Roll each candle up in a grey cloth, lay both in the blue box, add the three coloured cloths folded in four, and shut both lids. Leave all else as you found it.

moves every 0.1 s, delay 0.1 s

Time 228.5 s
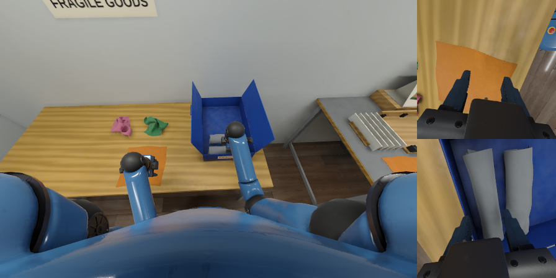C558 R527677344499598521495479598054e548651263 L430677312498597524505524403054e450652227 E500558

R497500469
R497499469501500500500
R497499469
R497499469501500500500
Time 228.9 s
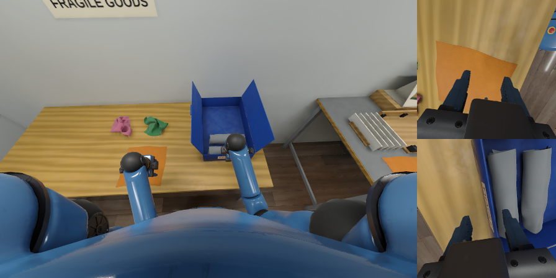C558 R526677330499597522495478597054e551653251 L430677312498597524505524403054e450652227 E500558

R497499470
R498499476501500500500
R499500484
R499500492
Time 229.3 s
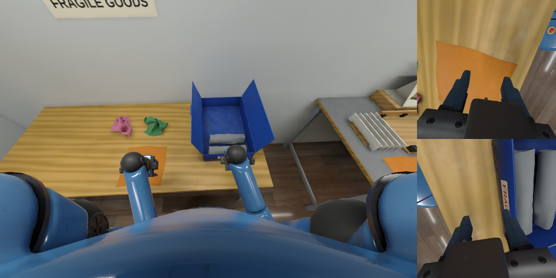C558 R525676319499597524495476597054e555653240 L430676312498597524505525403054e450652227 E500558

hold
hold
hold
R491501499 L501501500499500500500
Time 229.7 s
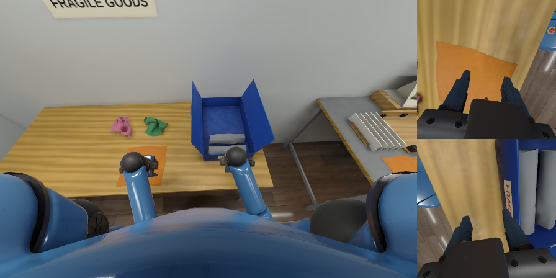C558 R525676317499597524495476597054e556653238 L430677312498597524505524403054e450652227 E500558

R481501497 L503502500
R471502496499501500500 L504504500498501500500
R464503495 L504506500
R460503495498501501500 L504506501498501499500
